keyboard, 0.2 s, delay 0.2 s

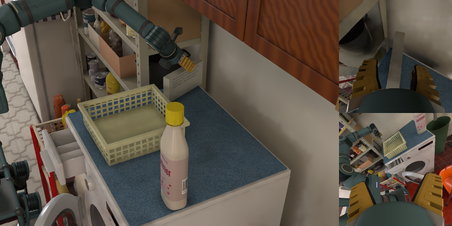R -652 598 893, 73 50 47, 31 38 -87, 87. L 47 807 1482, 43 76 48, 75 0 -66, 65. Camera 941, 0 57 82, 100 0 0

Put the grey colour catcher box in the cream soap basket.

L> d1 f2 w1 x1
